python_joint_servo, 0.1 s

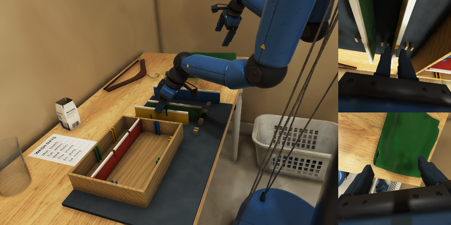R joints 23 -6 120 0 -86 113, 456 -374 231, 44 -18 -88, 59 -68 44, 94. L joints -23 5 80 -18 -60 37, 543 84 78, 50 8 -86, -14 99 1, 19. Torso joints 832. Base. Camera 31 833 616, 45 -72 -53, -87 -49 -9
right.servo_j([0.402, -0.111, 2.102, 0.005, -1.493, 1.980])
right.gripper.move(0.094)
left.servo_j([-0.401, 0.090, 1.388, -0.313, -1.041, 0.641])
left.gripper.move(0.019)
torso.move(0.832)
base.move(0.000, 0.000, 0.000)

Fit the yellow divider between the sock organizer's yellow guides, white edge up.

left.servo_j([-0.400, 0.096, 1.351, -0.317, -1.011, 0.651])
